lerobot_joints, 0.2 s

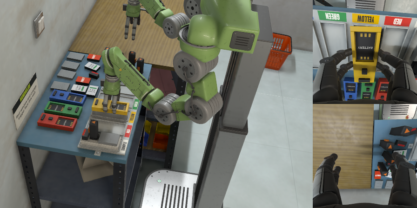R joints 40 -18 96 33 121 146 -9, 401 -466 166, 0 0 -100, 0 100 0, 126, tips 18 -74 147, 18 74 147, -18 74 147, -18 -74 147. L joints -31 -22 61 73 59 -147 2, 398 9 66, 1 1 -100, -4 100 1, 54, tips 18 35 146, 18 -35 146, -18 -35 146, -18 35 146. Torso joints 760. Base. Camera 127 1242 1226, 5 -74 -67, -99 -14 9
{"right_j1.pos": 39.9, "right_j2.pos": -17.9, "right_j3.pos": 96.4, "right_j4.pos": 33.3, "right_j5.pos": 121.3, "right_j6.pos": 146.2, "right_j7.pos": -8.6, "right_grip.pos": 100, "right_thumb_x.pos": 18.4, "right_thumb_y.pos": -73.8, "right_thumb_z.pos": 146.7, "right_index_x.pos": 18.4, "right_index_y.pos": 73.7, "right_index_z.pos": 146.7, "right_middle_x.pos": -18.4, "right_middle_y.pos": 73.7, "right_middle_z.pos": 146.7, "right_ring_x.pos": -18.4, "right_ring_y.pos": -73.7, "right_ring_z.pos": 146.7, "left_j1.pos": -30.9, "left_j2.pos": -21.8, "left_j3.pos": 61.2, "left_j4.pos": 73.3, "left_j5.pos": 59.2, "left_j6.pos": -147.4, "left_j7.pos": 2.4, "left_grip.pos": 43, "left_thumb_x.pos": 18.4, "left_thumb_y.pos": 35.2, "left_thumb_z.pos": 146.2, "left_index_x.pos": 18.4, "left_index_y.pos": -35.0, "left_index_z.pos": 146.1, "left_middle_x.pos": -18.4, "left_middle_y.pos": -35.0, "left_middle_z.pos": 146.2, "left_ring_x.pos": -18.4, "left_ring_y.pos": 35.1, "left_ring_z.pos": 146.2, "t1.pos": 760.5, "forward.pos": 0.0, "left.pos": 0.0, "turn_left.pos": 0.0}

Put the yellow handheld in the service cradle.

{"right_j1.pos": 40.0, "right_j2.pos": -18.0, "right_j3.pos": 96.4, "right_j4.pos": 33.5, "right_j5.pos": 121.3, "right_j6.pos": 146.1, "right_j7.pos": -8.6, "right_grip.pos": 100, "right_thumb_x.pos": 18.4, "right_thumb_y.pos": -73.8, "right_thumb_z.pos": 146.7, "right_index_x.pos": 18.4, "right_index_y.pos": 73.6, "right_index_z.pos": 146.7, "right_middle_x.pos": -18.4, "right_middle_y.pos": 73.6, "right_middle_z.pos": 146.7, "right_ring_x.pos": -18.4, "right_ring_y.pos": -73.6, "right_ring_z.pos": 146.7, "left_j1.pos": -31.2, "left_j2.pos": -21.3, "left_j3.pos": 58.6, "left_j4.pos": 74.6, "left_j5.pos": 58.1, "left_j6.pos": -145.5, "left_j7.pos": -1.1, "left_grip.pos": 31, "left_thumb_x.pos": 18.4, "left_thumb_y.pos": 13.2, "left_thumb_z.pos": 140.6, "left_index_x.pos": 18.4, "left_index_y.pos": -2.6, "left_index_z.pos": 136.5, "left_middle_x.pos": -18.4, "left_middle_y.pos": -2.7, "left_middle_z.pos": 136.5, "left_ring_x.pos": -18.4, "left_ring_y.pos": 2.0, "left_ring_z.pos": 136.5, "t1.pos": 760.5, "forward.pos": 0.0, "left.pos": 0.0, "turn_left.pos": 0.0}
